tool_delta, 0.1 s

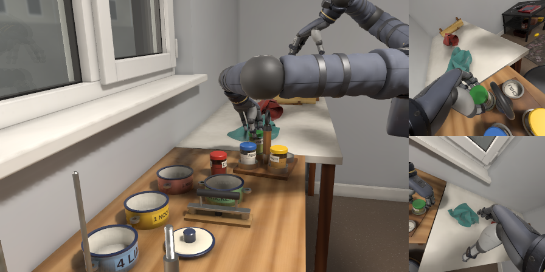R 358 81 1211, 0 100 0, -78 0 62, 96, tips 15 -12 123, 21 106 124, 4 106 125, -13 107 122, -28 104 102. L 166 313 1080, 19 98 -8, -39 0 -92, 45, tips 16 -15 124, 21 -75 125, 4 -76 125, -12 -68 122, -27 -70 109. Camera 413, -1 28 96, 100 3 0

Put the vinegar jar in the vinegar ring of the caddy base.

R500500500 L499500510500500500485t501481497i500511498m500507498r500500500l500500500
